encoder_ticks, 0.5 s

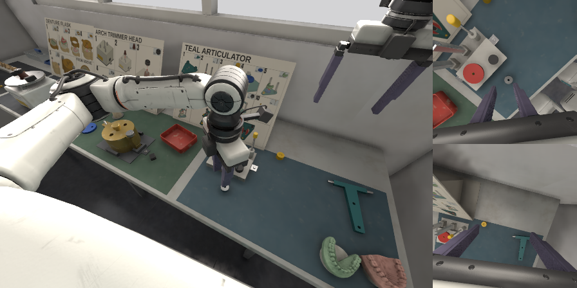R joints 110 14 -99 46 -73 100 -149, 600 -161 227, 0 0 -100, 0 -100 0, 128. L joints 79 32 -77 118 85 -101 40, 367 98 74, 0 1 -100, -70 -71 -1, 42. Torso joints 302. Base. Camera 143 27 469, 62 24 -75, 36 -93 0
3296,2209,919,2566,1214,3189,357,128,2950,2409,1169,3388,3018,899,2506,42,302,0,0,2048

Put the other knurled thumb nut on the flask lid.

3295,2209,919,2567,1214,3189,357,128,2926,2387,1155,3375,2988,918,2590,42,302,0,0,2048
